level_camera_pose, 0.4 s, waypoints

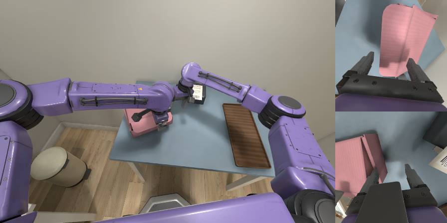R 47 564 456, -24 97 -10, 89 26 38, 75. L -46 508 346, -11 96 27, -34 -29 89, 92. Base. Head -8 53. Camera 633, 0 80 60, 100 0 0
R512641364476597490589526538075 L489627336489596527466471589092 B500500500 E500500

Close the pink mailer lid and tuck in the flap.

R512643364 L488627343490597521462477589092
